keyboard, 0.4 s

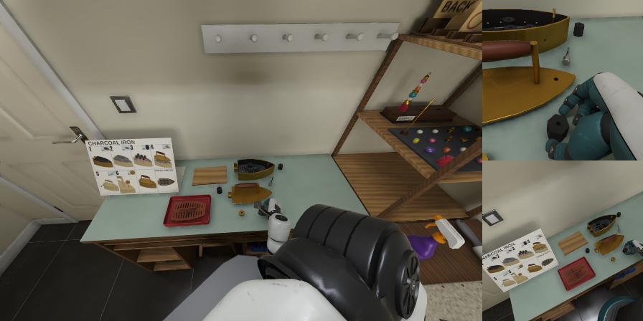R 104 731 385, -39 86 31, 55 -5 84, 22, tips 15 21 124, 15 72 125, 7 44 74, -10 40 66, -21 39 60. Base. Camera 762, 0 72 70, 100 0 0

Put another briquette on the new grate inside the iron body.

> x10 thumb 0 8 0 index 1 -7 0
